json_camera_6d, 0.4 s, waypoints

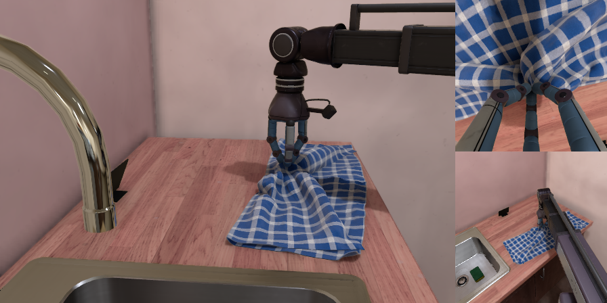R 131 15 970, 1 95 30, -88 15 -45, 3, tips 0 -9 148, 9 5 147, -7 5 148. Camera 369, -1 -95 -30
{"arm": {"position": [0.131, 0.015, 0.970], "rotation": [0.469, 0.264, -0.843, -0.883, 0.146, -0.446], "gripper": 0.003, "thumb": [0.000, -0.009, 0.148], "index": [0.009, 0.005, 0.147], "middle": [-0.007, 0.005, 0.148]}}

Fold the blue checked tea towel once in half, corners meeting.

{"arm": {"position": [0.131, 0.021, 0.971], "rotation": [0.470, 0.264, -0.843, -0.883, 0.145, -0.446], "gripper": 0.000, "thumb": [0.000, 0.004, 0.142], "index": [-0.003, -0.002, 0.140], "middle": [0.007, -0.004, 0.140]}}
